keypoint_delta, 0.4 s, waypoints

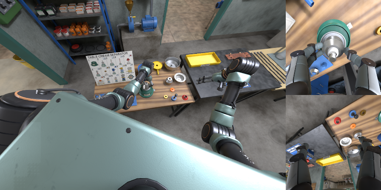R 447 537 354, 7 96 26, -96 0 28, 126, tips 0 -75 146, 12 74 147, -12 74 147. L 32 742 484, -2 100 0, 85 2 -52, 53, tips 0 35 146, 12 -34 147, -12 -35 147. Base. Camera 871, 0 89 45, 100 0 0

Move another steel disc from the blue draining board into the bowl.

R500500500m500500500 L500525499496500504504501499t500501500i500499500m500499500 B500500500
